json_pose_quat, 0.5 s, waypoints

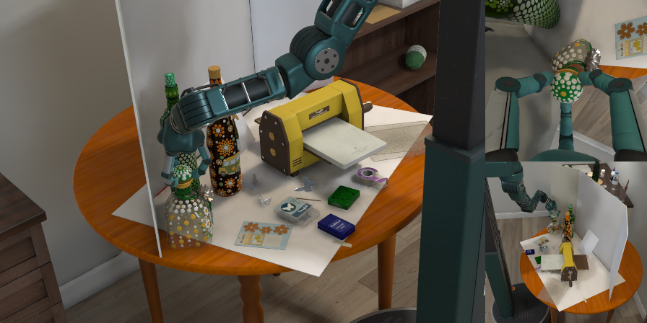R 356 414 174, 23 -3 -97, -96 15 -23, 39, tips 0 -29 151, 23 13 151, -25 14 151. Camera -858 1169 1074, 68 -52 -53, -64 -76 -8
{"arm": {"position": [0.356, 0.414, 0.174], "rotation": [0.077, -0.645, 0.755, -0.087], "gripper": 0.039, "thumb": [0.000, -0.029, 0.151], "index": [0.023, 0.013, 0.151], "middle": [-0.025, 0.014, 0.151]}}

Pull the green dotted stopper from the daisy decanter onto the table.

{"arm": {"position": [0.356, 0.412, 0.176], "rotation": [0.096, -0.642, 0.752, -0.111], "gripper": 0.024, "thumb": [0.000, -0.001, 0.138], "index": [-0.009, -0.005, 0.130], "middle": [0.009, -0.005, 0.130]}}
